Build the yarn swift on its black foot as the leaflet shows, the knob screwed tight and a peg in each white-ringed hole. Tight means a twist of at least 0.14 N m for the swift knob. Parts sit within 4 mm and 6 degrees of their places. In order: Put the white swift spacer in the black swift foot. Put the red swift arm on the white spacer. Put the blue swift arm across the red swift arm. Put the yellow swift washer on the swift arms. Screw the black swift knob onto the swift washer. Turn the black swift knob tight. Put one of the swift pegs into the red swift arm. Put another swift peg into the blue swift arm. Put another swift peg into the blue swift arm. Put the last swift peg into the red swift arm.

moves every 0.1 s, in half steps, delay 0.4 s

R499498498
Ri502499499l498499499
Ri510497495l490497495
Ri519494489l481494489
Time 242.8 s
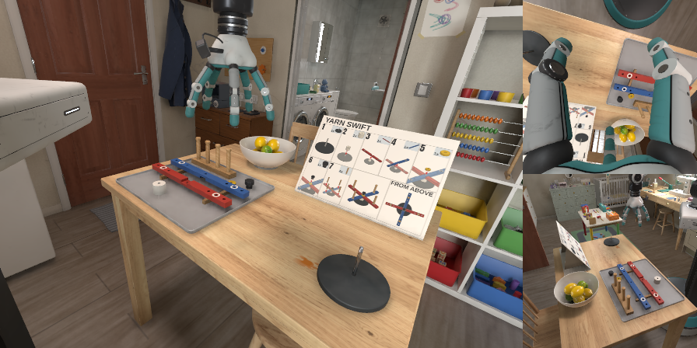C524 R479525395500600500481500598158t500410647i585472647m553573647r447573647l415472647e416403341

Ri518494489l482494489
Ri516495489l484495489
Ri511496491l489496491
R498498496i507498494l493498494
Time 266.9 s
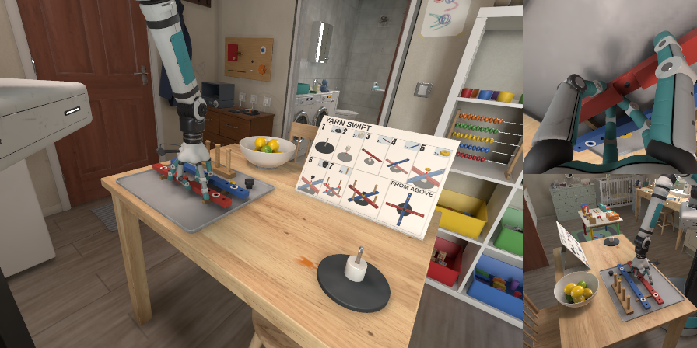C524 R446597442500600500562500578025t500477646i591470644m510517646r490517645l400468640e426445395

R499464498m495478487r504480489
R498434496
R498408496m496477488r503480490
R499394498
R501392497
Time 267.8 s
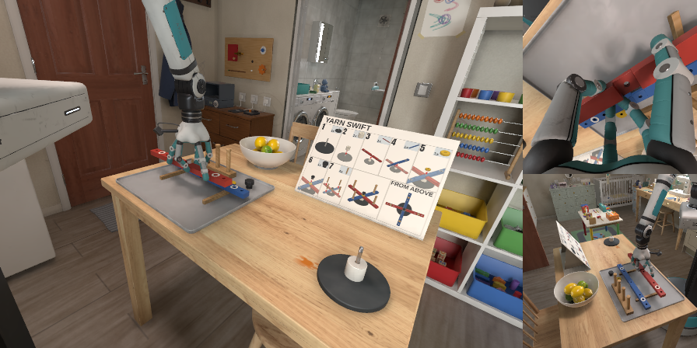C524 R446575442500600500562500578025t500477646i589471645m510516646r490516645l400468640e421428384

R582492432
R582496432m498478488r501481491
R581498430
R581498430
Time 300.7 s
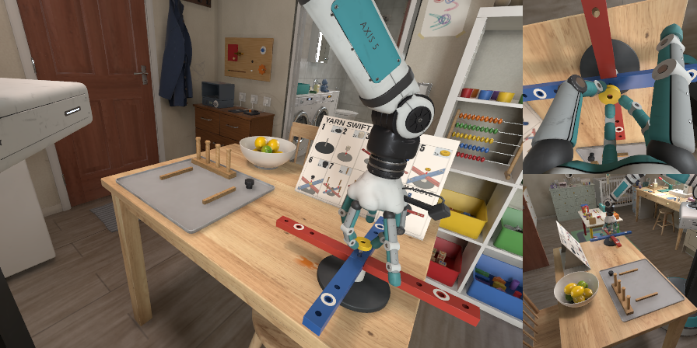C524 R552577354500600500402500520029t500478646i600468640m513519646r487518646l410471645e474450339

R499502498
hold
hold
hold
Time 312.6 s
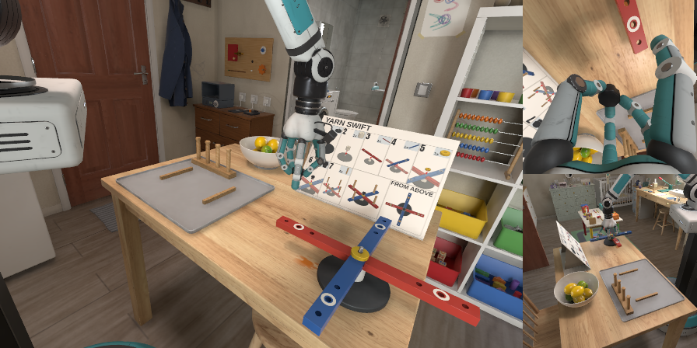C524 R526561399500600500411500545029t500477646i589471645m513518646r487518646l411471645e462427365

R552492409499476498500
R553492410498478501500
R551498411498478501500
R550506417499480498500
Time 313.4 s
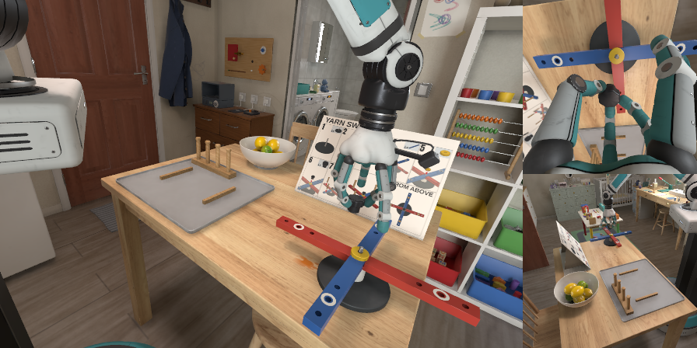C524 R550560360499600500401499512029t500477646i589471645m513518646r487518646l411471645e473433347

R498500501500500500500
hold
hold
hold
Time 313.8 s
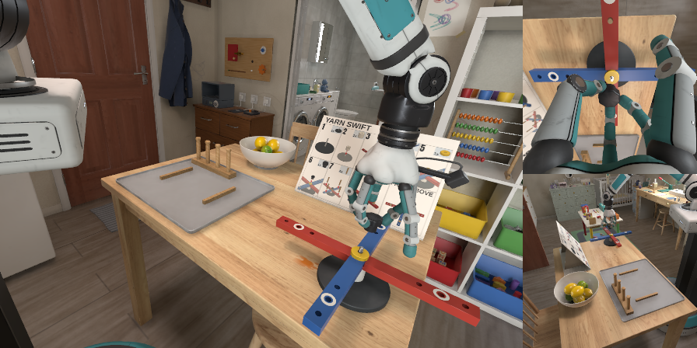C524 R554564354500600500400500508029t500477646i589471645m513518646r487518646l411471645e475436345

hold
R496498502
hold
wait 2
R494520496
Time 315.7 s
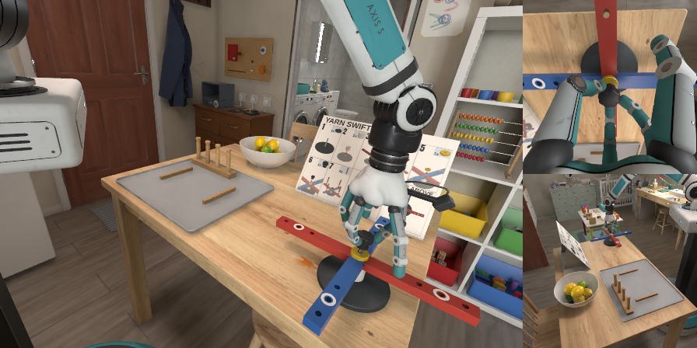C524 R552575354500600500400500508029t500477646i589471645m513518646r487518646l411471645e479442345

R498500501
hold
R498500501500508500500
R498500501500544500500t500514492r506488494
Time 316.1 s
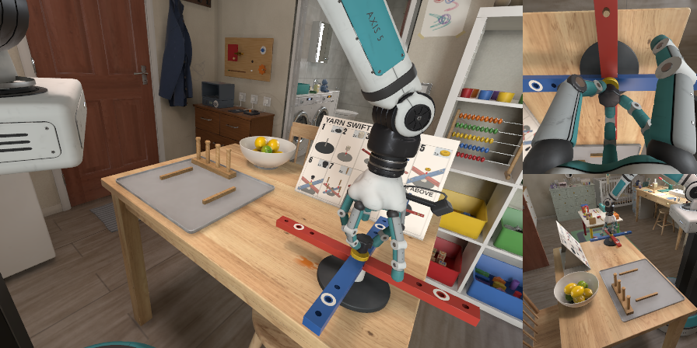C524 R552576354500600500400500508029t500477646i589471645m513518646r487518647l411471645e480443345

R498500501500582500500
R498500501500602500500
R498500501499606498500t500514493m493491494r506489494
R498500501499606498500
R498500501500604500500
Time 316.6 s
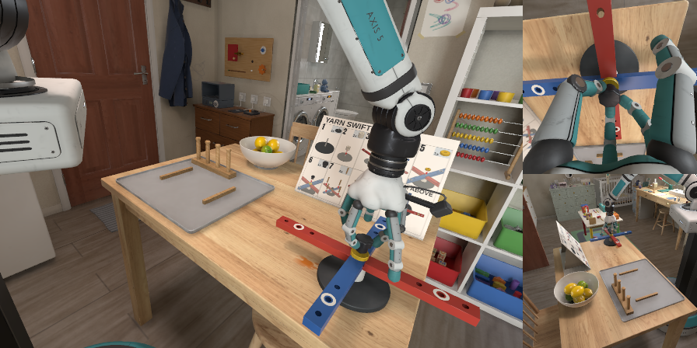C524 R552576354500600500402500522029t500477646i589471645m513518646r487519647l411471645e480443345

R499500498500604500500
R499500498500604500500
R497500499500604500500
R497500499500604500500
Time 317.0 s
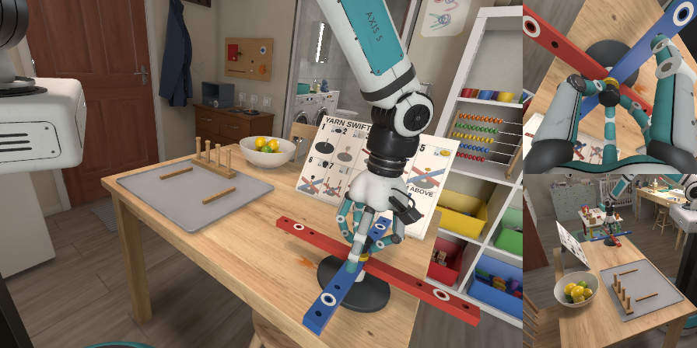C524 R552576354500600500455500589029t500477646i589471645m513518646r487518646l411471645e480443345

R497500499500604500500
R497500499500604500500
R497500499500604500500
R497500499500604500500
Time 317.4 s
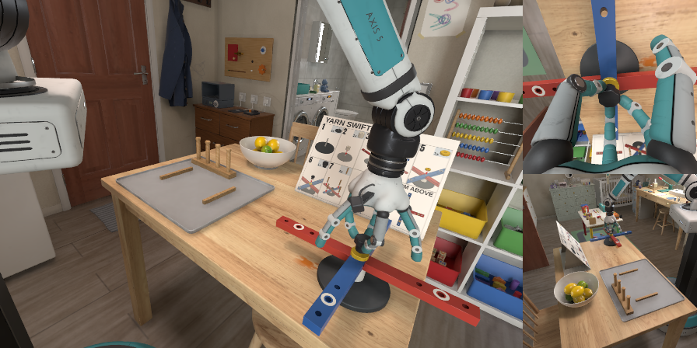C524 R552576354500600500532500595029t500477646i589471645m513518646r487518646l411471645e480443345

R497500499500604500500
R497500499500604500500
R497500499500604500500
R497500499500604500500
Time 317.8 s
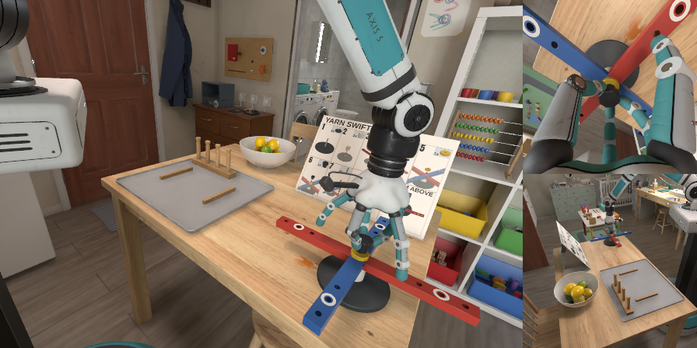C524 R552577354500600500590500543029t500477646i589471645m513518646r487519646l411471645e480443345

R497500499500604500500
R497500499500604500500
R497500499500604500500
R497500499500604500500
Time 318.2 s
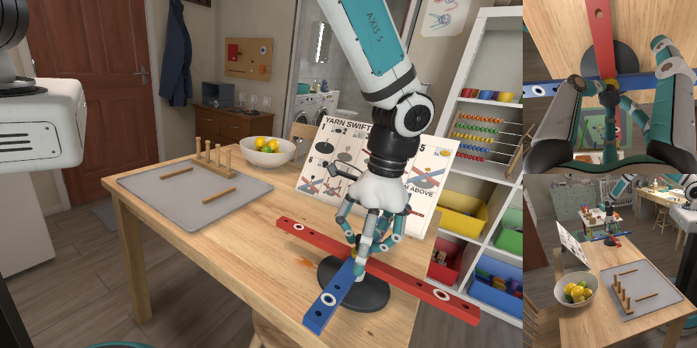C524 R552577354500600500594500465029t500477646i589471645m513518646r487519646l411471645e480443345

R497500499499604498500
R496500500499604498500
R496500500502602499500
R497500499502602499500
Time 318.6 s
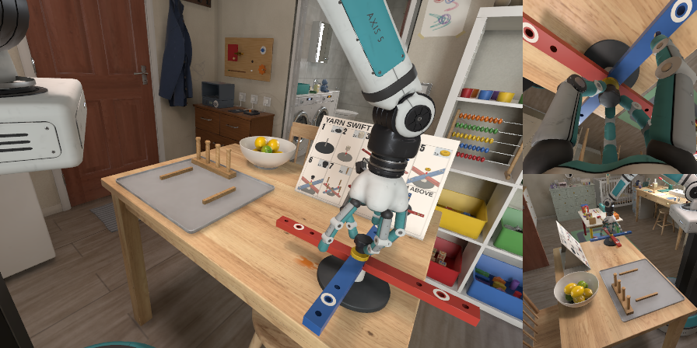C524 R552577354499600500541500409029t500477646i589471645m513518646r487519646l411471645e480443345

R498500501500604500500
R498500501500604500500
R498500501500604500500
R498500501500576500500
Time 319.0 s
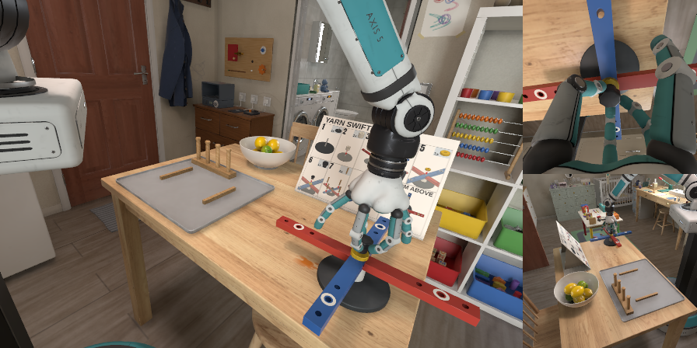C524 R552577354500600500464500407029t500477646i589471645m513518646r487519646l411471645e480443345

R498500501500534500500t500513493m492491495r505488495
hold
hold
Rt500509495m495494496r503492496
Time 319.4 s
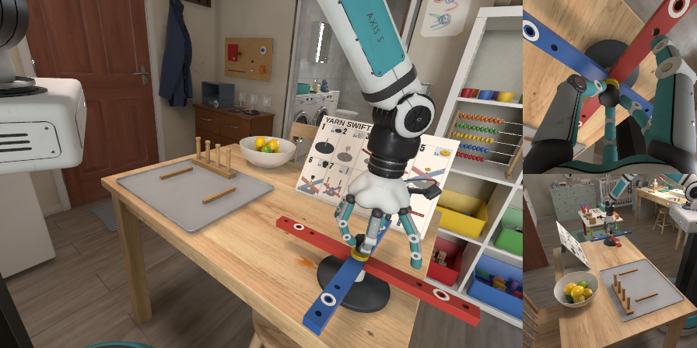C524 R552577354500600500409500459029t500477646i589471645m513518646r487519646l411471645e480443345

Rt500503499m499498499r501498499
R498500501500496500500t500499500m501500500r500501500
R498500501500488500500m500501500
R498500501499452498500m500501500r499501500
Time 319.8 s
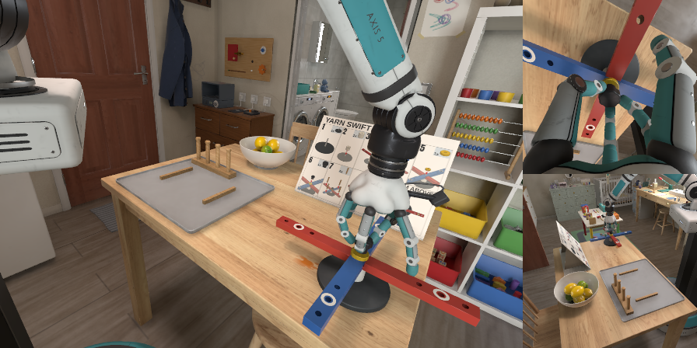C524 R552577354499600500406500466030t500477646i589471645m513518646r487519646l411471645e480443345

R498498501499414498500t500499500m501501500
R499498498500398500500t500498500i503499499m502501500r498503500l497499499
R499498498500396500500
R499498498500398500500r499502500
R498496501501398502500i509497495m501501500r499501500l491497495
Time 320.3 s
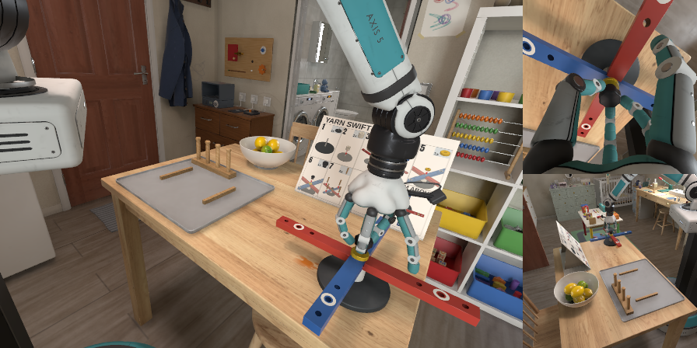C524 R552577354500600500418500443034t500475646i589471645m514521646r486520647l411471645e480443345

R498498501501396502500t500499500i514495491l487496492
R499498498502396499500i515495490l487496491
R499498498502396499500i512496491l488496491
R499498498500396500500i508497493m500501500l491497493
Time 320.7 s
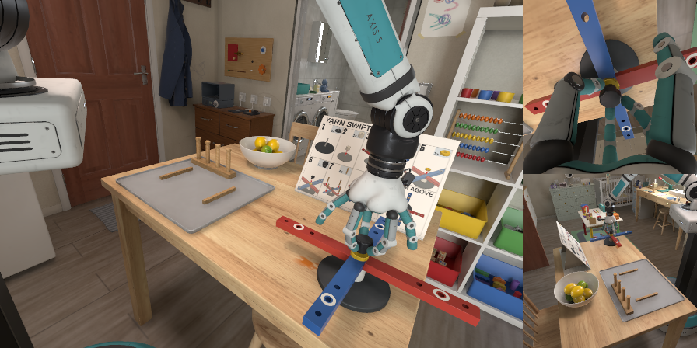C524 R552577354500600499482499402038t500473646i592470644m516521646r484523647l407470644e480443345

R497498499500398500500i505498496
R498498501500398500500l498499498
R497498499500396500500
R497498499500396500500
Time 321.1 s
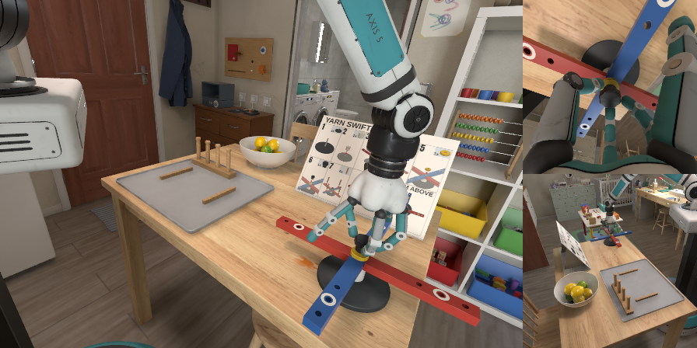C524 R552577354500600500558500419039t500472646i608465633m516522646r484523647l391465633e480443345

R499498498500398500500l499500499
R500498500500398500500
R498498501500396500500i501500499
R497498499500396500500l498499498
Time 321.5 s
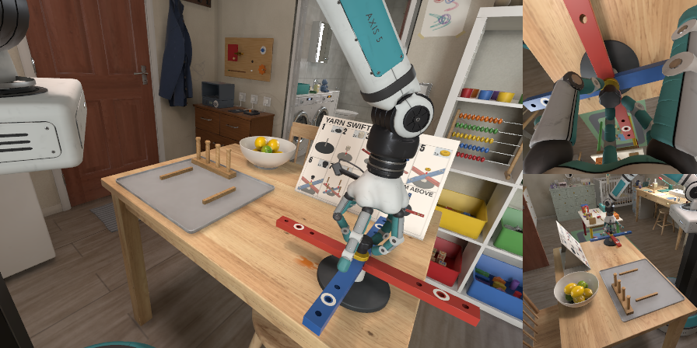C524 R552577354500600500599500485040t500472646i612463629m516523646r484523647l388464630e480443345

R497498499500396500500
R499498498500398500500
R499498498500398500500l499500499
R497500499500396500500
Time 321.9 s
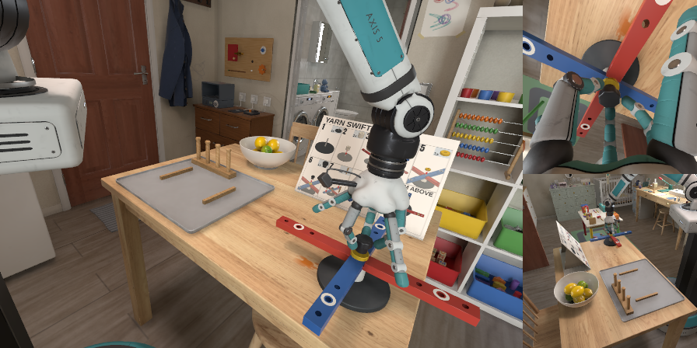C524 R552577354500600500580500560040t500472646i612463630m516523646r484523647l389464631e480443345

R498500501500396500500
R498498501500398500500
R497496499500398500500l498499498
R499498498500396500500
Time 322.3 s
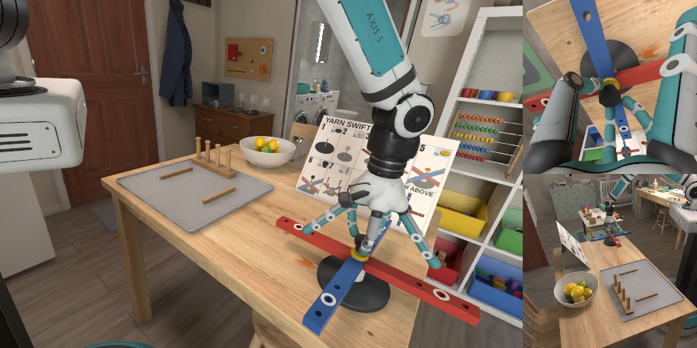C524 R552577354500600500514500599040t500472646i612464630m516523646r484523647l388463630e480443345

R499498498500396500500
R497498499500396500500
R497498499500398500500
R498498501500430500500
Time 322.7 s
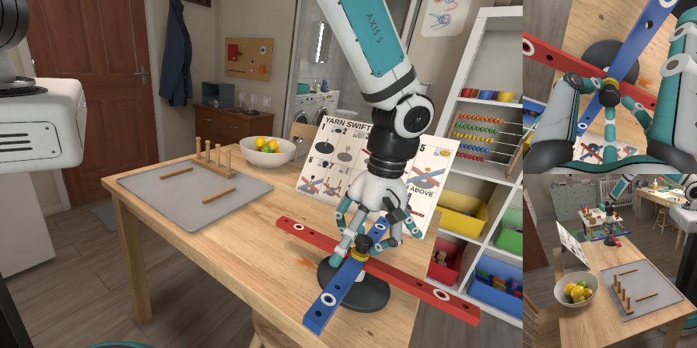C524 R552577354500600500439500579040t500472646i612464630m516523646r484523647l388464630e480443345

R500498500500472500500
R499498498
R497498499502500499500
R497498499
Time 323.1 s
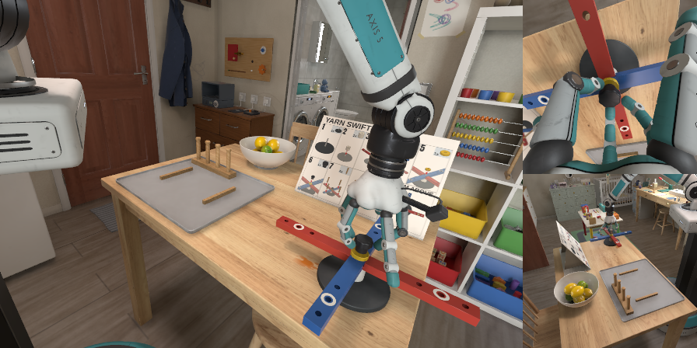C524 R552577354499600499401500516040t500472646i612464630m516523646r484523647l387463629e480443345

hold
Rr500499500
Rt500503500m498497500r502496500
Rt500504500m498496500r503495500
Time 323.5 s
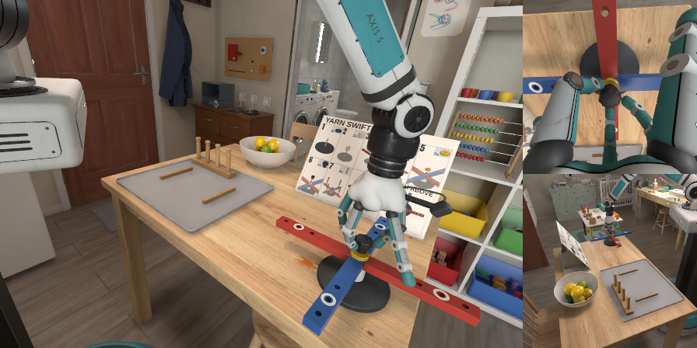C524 R552577354500600500400500509040t500472646i612464630m516523646r484523647l387463629e480443345

R497498499500502500500
R497498499500504500500t500499500m497496500r503495499
R499498498500504500500m497496500r501499499
R500498500500506500500t500502499i501500499m499499499r501498499l501500500
R500498500500534500500t500508497i499500500m497496497r504494497l502501502
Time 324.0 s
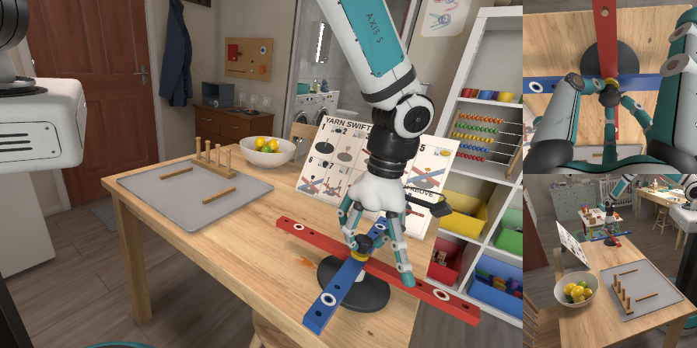C524 R552577354500600500400500510034t500475646i612464630m515520646r486520647l387463629e480443345

R500498500499572498500t500513495i497501503m494492495r507490495l505502504
R499498498499594498500t500510496i494502505m494493496r506491495l506502505
R497498499500602500500t500510495i494502505m493492495r507490494l506502505
R497498499500604500500t500511494i494502504m492491494r507489493l504501503
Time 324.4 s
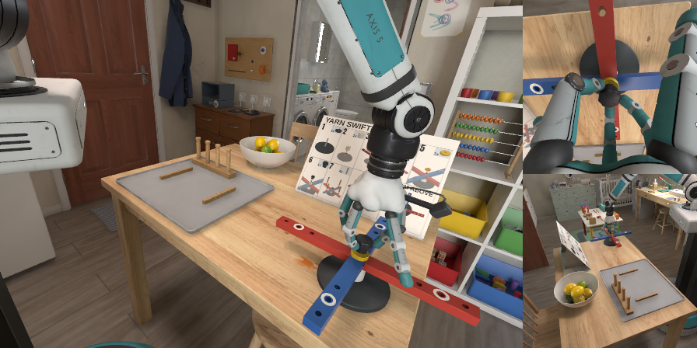C524 R552577354499600500401499517032t500475646i611464631m514519647r486519647l388463630e480443345

R497498499500604500500t500512494i495502504l502501502
R497498499500604500500i496501503
R497498499500604500500i495501503r508489494l501500500
R497498499500604500500i499500501
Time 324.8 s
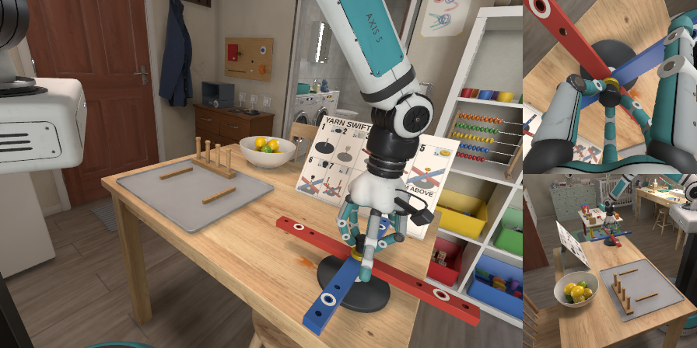C524 R552577354500600500429500571030t500477646i605466636m514518646r487518647l397466638e480443345

R497498499500604500500l502501501
R497498499500604500500i499501501l505502503
R497498499500604500500i499501501l506502503
R497498499500604500500i500500499
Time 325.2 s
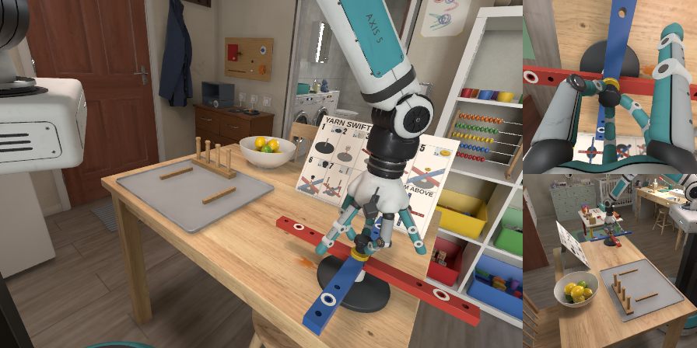C524 R552577354500600500511500599029t500477646i598468641m514518646r487518646l401468640e480443345

R497498499500604500500m492492495l504501502
R497498499500604500500l504501502
R497498499500604500500
R497498499500604500500
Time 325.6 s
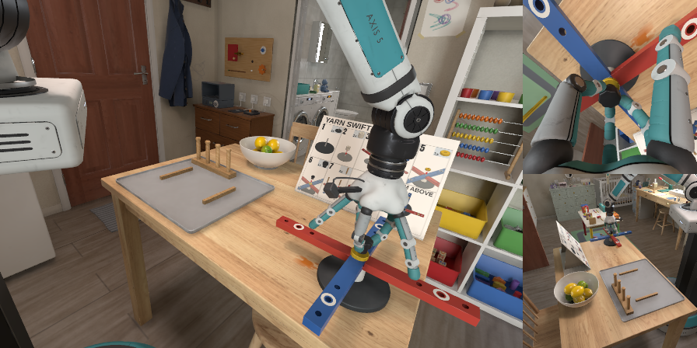C524 R552577354500600500579500561029t500477646i598468641m514518646r487518647l406469643e480443345

R497498499500604500500
R496498500500604500500
R496498502500604500500
R498498501499602498500
